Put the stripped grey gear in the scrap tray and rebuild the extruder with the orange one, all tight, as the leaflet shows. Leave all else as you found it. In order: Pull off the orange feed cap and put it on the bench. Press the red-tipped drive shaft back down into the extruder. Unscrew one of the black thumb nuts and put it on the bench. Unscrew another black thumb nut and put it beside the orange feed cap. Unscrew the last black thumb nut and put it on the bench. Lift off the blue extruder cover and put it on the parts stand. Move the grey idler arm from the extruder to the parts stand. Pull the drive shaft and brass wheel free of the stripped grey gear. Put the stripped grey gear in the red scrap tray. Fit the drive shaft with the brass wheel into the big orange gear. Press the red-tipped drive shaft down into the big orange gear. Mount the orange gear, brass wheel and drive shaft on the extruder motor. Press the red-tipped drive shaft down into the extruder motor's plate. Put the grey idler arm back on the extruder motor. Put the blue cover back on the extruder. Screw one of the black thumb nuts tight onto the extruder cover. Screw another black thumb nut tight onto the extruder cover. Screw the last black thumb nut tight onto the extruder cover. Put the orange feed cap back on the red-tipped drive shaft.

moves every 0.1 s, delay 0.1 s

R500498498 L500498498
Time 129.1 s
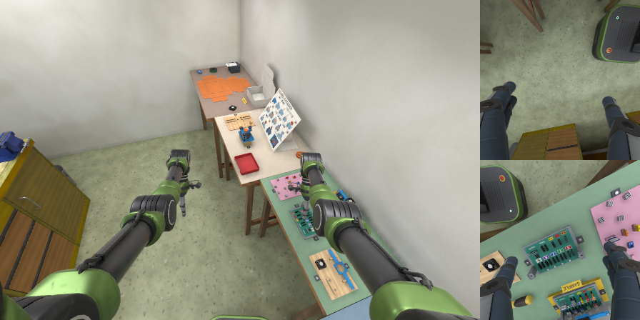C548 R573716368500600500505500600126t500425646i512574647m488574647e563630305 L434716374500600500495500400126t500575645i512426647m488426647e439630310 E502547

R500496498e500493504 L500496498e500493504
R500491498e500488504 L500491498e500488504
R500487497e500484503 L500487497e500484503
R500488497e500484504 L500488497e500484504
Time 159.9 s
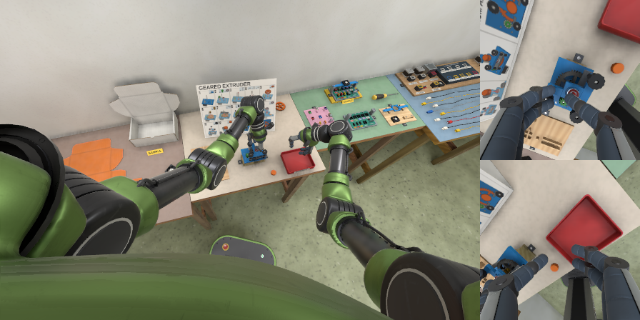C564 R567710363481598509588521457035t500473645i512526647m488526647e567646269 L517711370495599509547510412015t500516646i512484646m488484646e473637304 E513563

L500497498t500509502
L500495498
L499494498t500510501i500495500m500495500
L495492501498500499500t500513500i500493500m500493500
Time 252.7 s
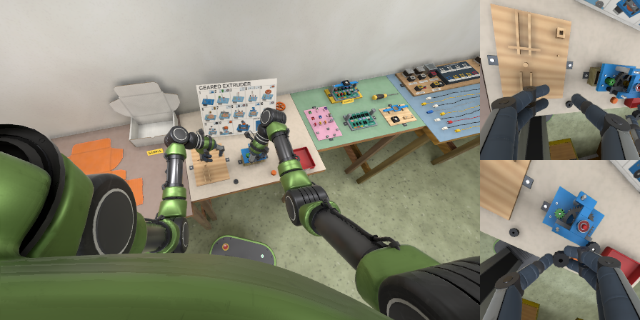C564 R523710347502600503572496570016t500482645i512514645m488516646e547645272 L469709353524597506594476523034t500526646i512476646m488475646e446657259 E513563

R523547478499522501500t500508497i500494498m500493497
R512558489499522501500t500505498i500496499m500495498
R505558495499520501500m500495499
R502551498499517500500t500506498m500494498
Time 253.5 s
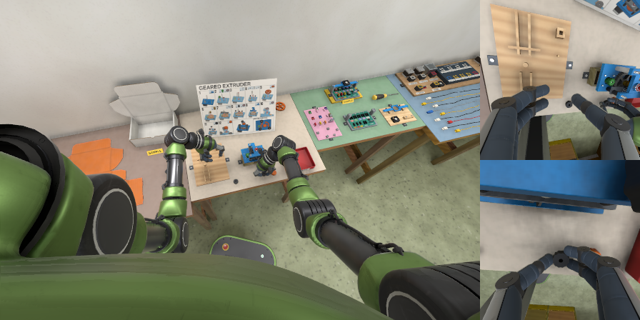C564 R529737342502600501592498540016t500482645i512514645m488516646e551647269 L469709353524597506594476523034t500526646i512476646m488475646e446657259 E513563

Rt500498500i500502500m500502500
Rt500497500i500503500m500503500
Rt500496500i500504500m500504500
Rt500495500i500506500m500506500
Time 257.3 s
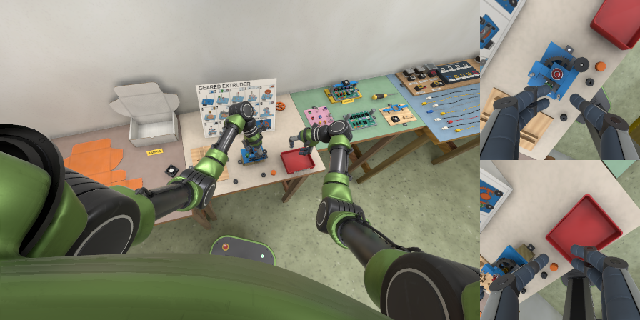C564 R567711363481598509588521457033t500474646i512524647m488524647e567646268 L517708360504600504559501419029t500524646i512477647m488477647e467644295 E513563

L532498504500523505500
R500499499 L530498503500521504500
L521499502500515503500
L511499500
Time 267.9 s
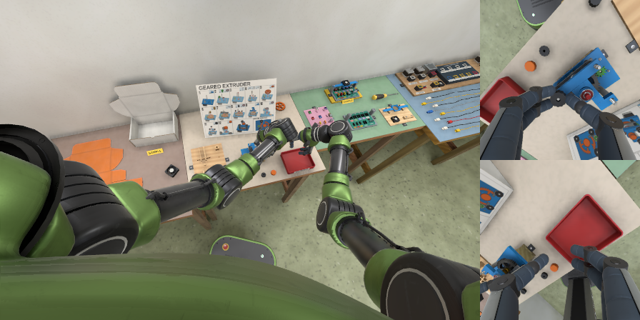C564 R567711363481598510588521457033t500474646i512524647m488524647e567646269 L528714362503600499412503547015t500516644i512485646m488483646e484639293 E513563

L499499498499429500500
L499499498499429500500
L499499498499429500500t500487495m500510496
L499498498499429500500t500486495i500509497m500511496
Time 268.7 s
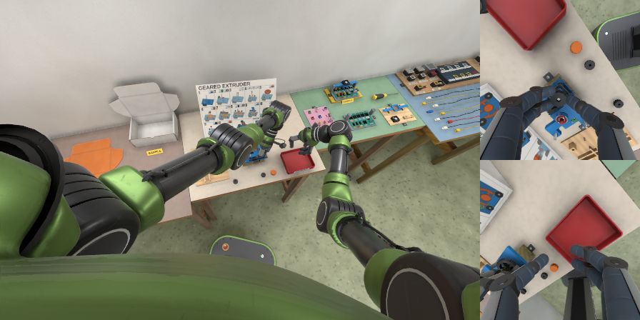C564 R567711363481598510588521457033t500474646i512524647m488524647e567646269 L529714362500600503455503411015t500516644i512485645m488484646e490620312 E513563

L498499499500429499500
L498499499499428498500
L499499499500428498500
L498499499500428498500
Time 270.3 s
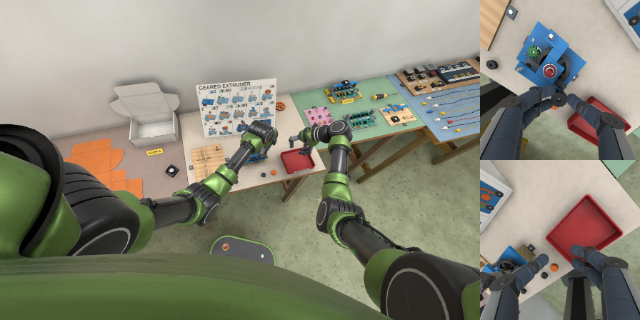C564 R567711363481598510588521457033t500474646i512524647m488524647e567646269 L529714362498600498569503572019t500519645i512484646m488482646e467650281 E513563

hold
Lt500501500i500497500
Lt500502500i500497500m500499500
L499499499500511500500i500497501m500498501
L499499499500532500500
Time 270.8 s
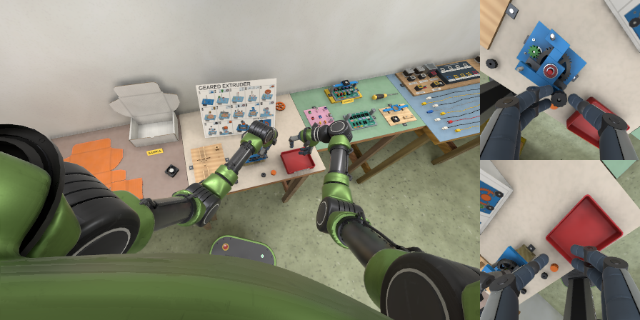C564 R567711363481598510588521457033t500474646i512524647m488524647e567646269 L529714362498600498569503572025t500522645i512480646m488480646e467650281 E513563

L499498499500551500500
L500498499500563500500i500499500
L501497499500568499500
L501498499500570499500
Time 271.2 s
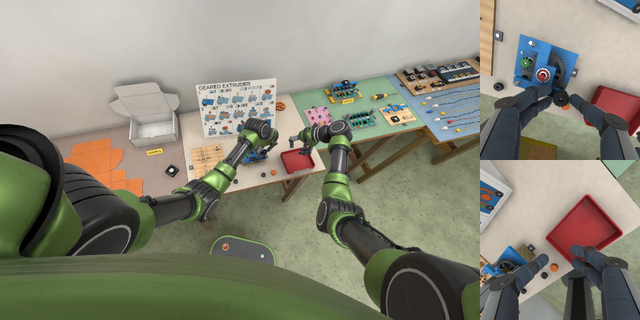C564 R567711363481598510588521457033t500474646i512524647m488524647e567646269 L529714362496600499594504534027t500523645i512479646m488478647e467649284 E513563

L500498499500571499500
L500498499500571499500
L500498499499571499500
L499498498499571499500
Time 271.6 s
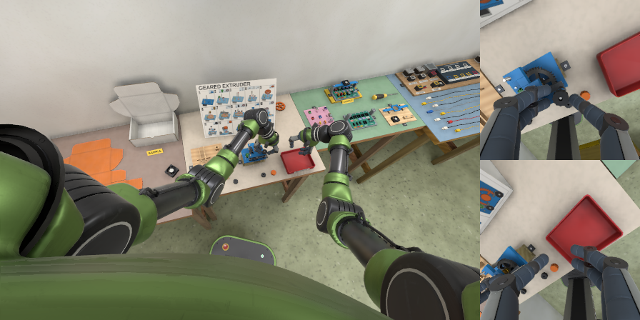C564 R567711363481598510588521457033t500474646i512524647m488524647e567646268 L529714362496600502590504457027t500523645i512478646m488478647e471643294 E513563

L499498498499571500500
L499498497499570500500
L499498498499570500500
L498498498499570500500
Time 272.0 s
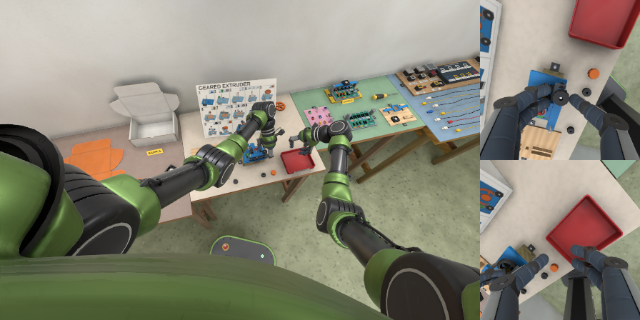C564 R567711363481598510588521457033t500474646i512524647m488524647e567646268 L529714362499600504531504405027t500523645i512478646m488478647e480632306 E513563

L498498498499571500500
L498497497500571500500
L498497497500571501500
L497498497500570501500
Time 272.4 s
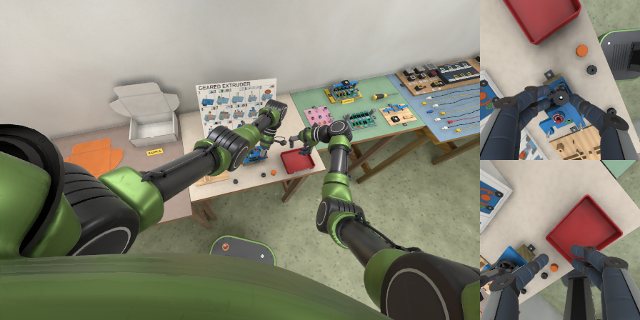C564 R567711363481598510588521457033t500474646i512524647m488524647e567646268 L528714362502600503453503412027t500523645i512478646m488478647e489621312 E513563

L498498498500570501500
L498499498500570501500
L498498499500570501500
L498499499500571501500
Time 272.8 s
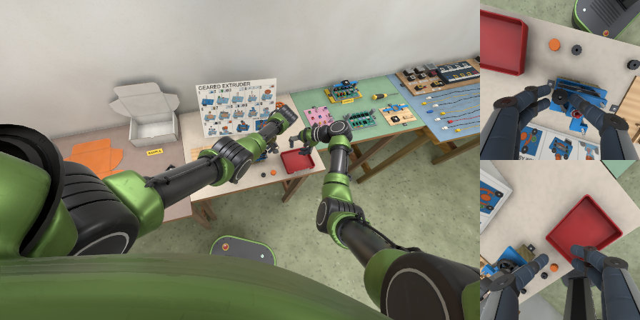C564 R567711363481598510588521457033t500474646i512524647m488524647e567646268 L528714362503600501402503482027t500523645i512478646m488478647e489630301 E513563

L498499500501571501500
L498499499501570501500
L498499499501570500500
L498499499500570500500
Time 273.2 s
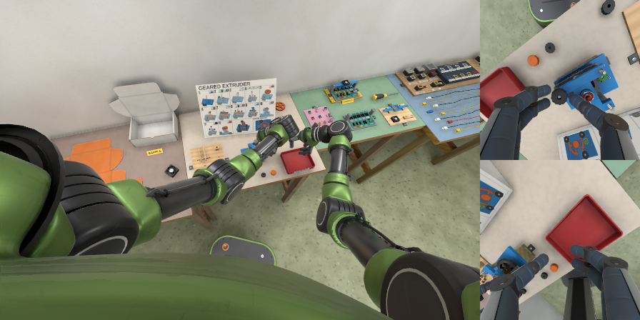C564 R567711363481598510588521457033t500474646i512524647m488524647e567646269 L528714362502600498419503558027t500523645i512478646m488478647e482642290 E513563

L498499499501570500500
L499499500501570500500
L499500500501570500500
L500500500501569500500
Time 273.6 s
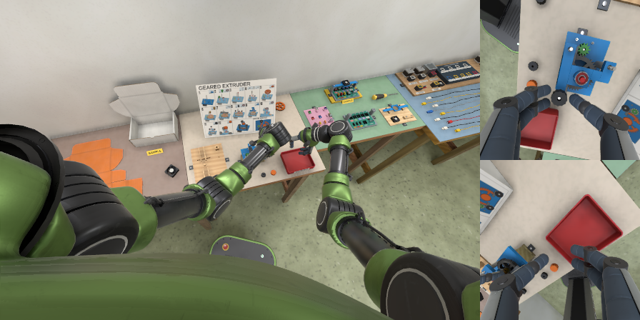C564 R567711363481598510588521457033t500474646i512524647m488524647e567646269 L529714362500600496486504599027t500523645i512478646m488478647e472648282 E513563

L500500500502560499500t500496501i500504501m500505500
L499500501502541499500
L499499500501522499500t500496500i500505500m500505500
Lt500494498i500505498m500505498
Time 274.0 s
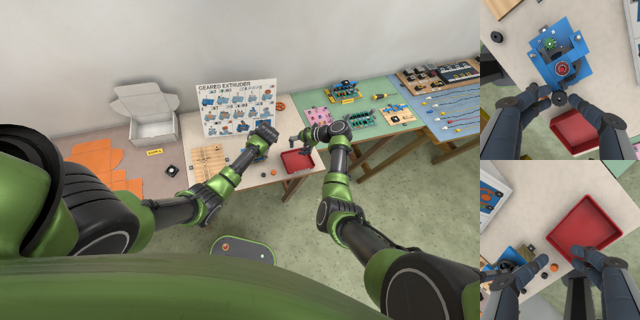C564 R567711363481598510588521457033t500474646i512524647m488524647e567646269 L529714362499600498543503590023t500520646i512480647m488481647e468650280 E513563

L499500499t500489496i500508497m500509497
Lt500495498i500504499m500505498
Lt500494498i500504499m500506498
Lt500493497i500505498m500507498
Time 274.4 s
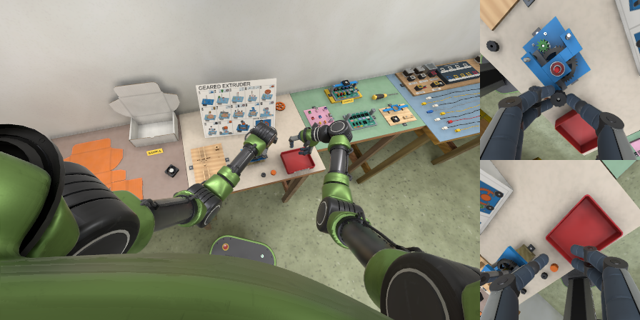C564 R567711363481598510588521457033t500474646i512524647m488524647e567646269 L529714362499600498550503587017t500517645i512484646m488483646e468650280 E513563

L499499499500498500500
L498499499500483500500t500492497m500508498
L498499499500462500500t500491497i500506498
L498499499500444500500m500509497
L498499499501434500500
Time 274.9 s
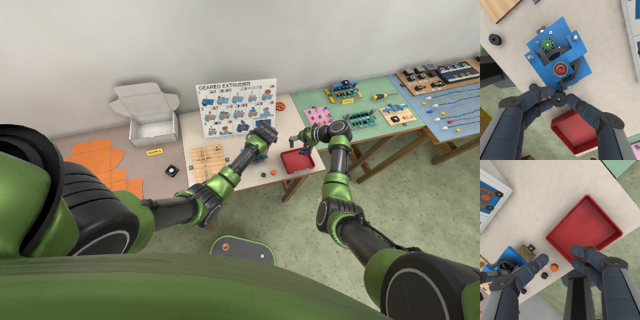C564 R567711363481598510588521457033t500474646i512524647m488524647e567646269 L529714362499600497528503596016t500517645i512485645m488484646e470650280 E513563

L499499499501431501500t500490496i500506498
L498499499501429501500t500491497i500505499m500508497
L499499499501429501500
L498499499501429500500
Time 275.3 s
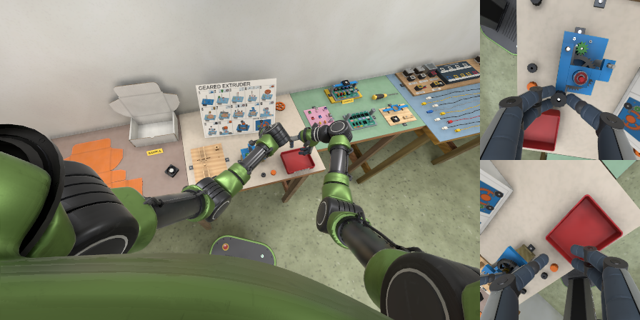C564 R567711363481598510588521457033t500474646i512524647m488524647e567646269 L528714362501600497462503592016t500517645i512485645m488484646e476646284 E513563

L499499499501430500500t500492497
L498499499500430500500
L499499499500430501500t500490497i500507498m500510497
L498499498499429501500t500488496i500508497
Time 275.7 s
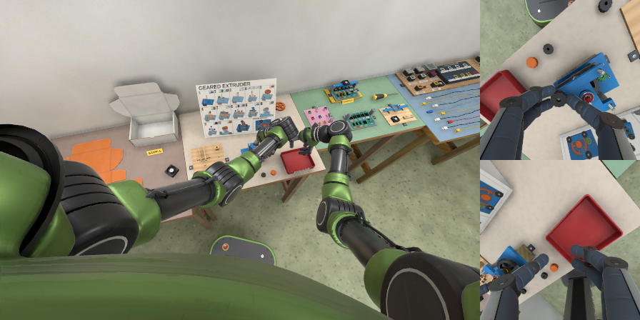C564 R567711363481598510588521457033t500474646i512524647m488524647e567646269 L528714362504600500404503527016t500517645i512483646m488485646e487635297 E513563

L498499497499429500500t500487495i500513495m500505498
L498499493498429500500t500487495i500512496m500503499
L499499492499429499500t500492497i500510497m500501500
L501498492499429499500t500493498i500509498m500499501
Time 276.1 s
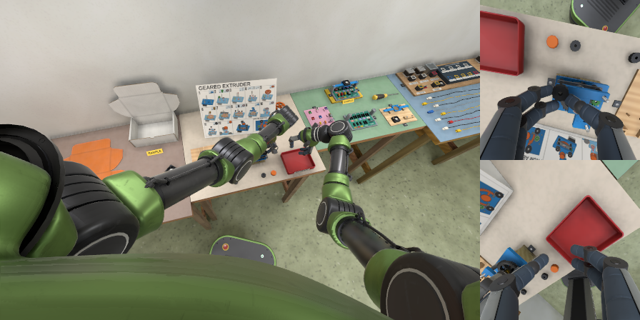C564 R567711363481598509588521457033t500474646i512524647m488524647e567646267 L528714362502600502409503459011t500515644i512482646m488492643e491625305 E513563

L502499494499429499500t500494498i500508498m500498501
L504499495499429499500i500507498m500497501
L505499496500429498500t500495498m500497501
L504499497500429498500t500496499i500506499
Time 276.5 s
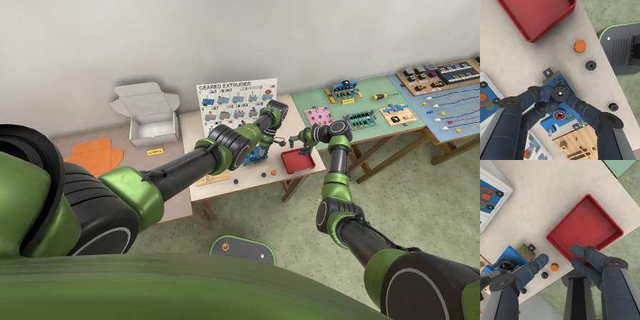C564 R568710363481598510588521457033t500474646i512524647m488524647e568646268 L528714362500600503466503406012t500516644i512482647m488492644e489622312 E513563

L504499498500429498500
L504499500500429498500t500493498i500507498m500501500
R500499500 L504499501501429498500t500493498i500506498
L504499503502428498500t500494498m500499500
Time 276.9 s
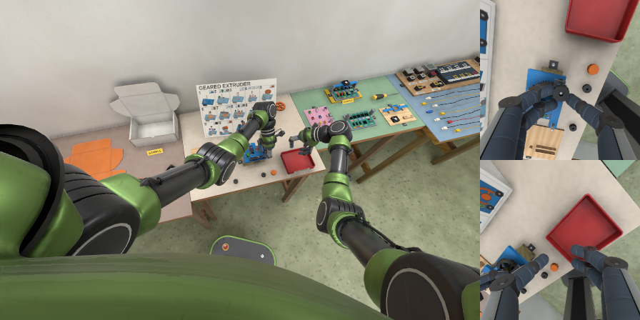C564 R568710364481598510588521457033t500474646i512524647m488524647e568646269 L528714361497600502553503415013t500517645i512483646m488490645e477637302 E513563

L504499504502428498500i500504499
L503499504502428498500
L502499505502429498500
L500500504502429498500t500493498i500506498m500501500
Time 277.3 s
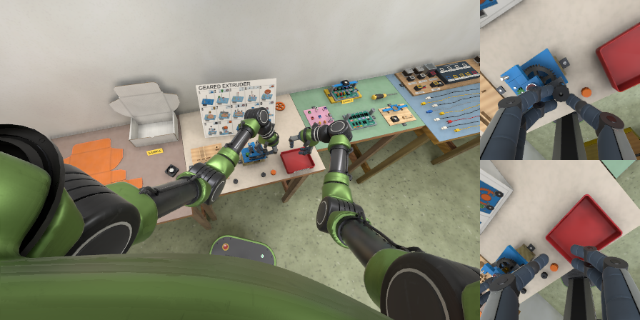C564 R567710364481598510588521457033t500474646i512524647m488524647e567646270 L529714362495600499598504479014t500516644i512482646m488489645e469646291 E513563

L499501504502429499500t500492498i500508498m500502500
L498501504503430499500i500507498m500502499
L497500505503444499500t500496499i500503500m500501500
L496501504503465499500t500499499i500499500m500499500
